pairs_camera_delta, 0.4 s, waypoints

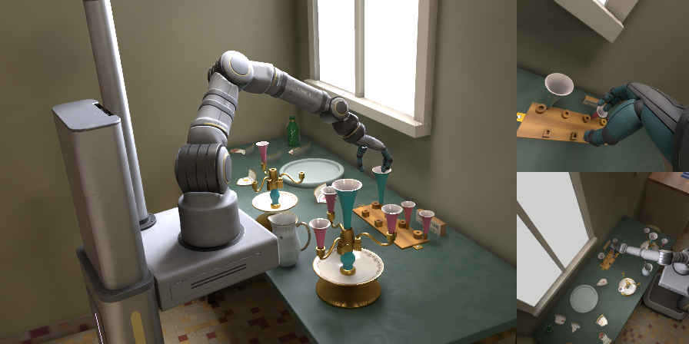R 322 -12 1477, 9 87 49, 99 -3 -12, 46, tips 13 9 104, 20 69 105, 5 68 105. Base. Camera 761, -7 -92 -38

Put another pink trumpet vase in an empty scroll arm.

position x=+98 y=+81 z=-15 rotation rx=+1.9 ry=+7.5 rz=+3.4 grip=-1 thumb thumb_x=+0 thumb_y=+0 thumb_z=+0 index index_x=+0 index_y=+0 index_z=+0 middle middle_x=+0 middle_y=+0 middle_z=+0 | base forward=+0 left=+0 turn_left=+0.0
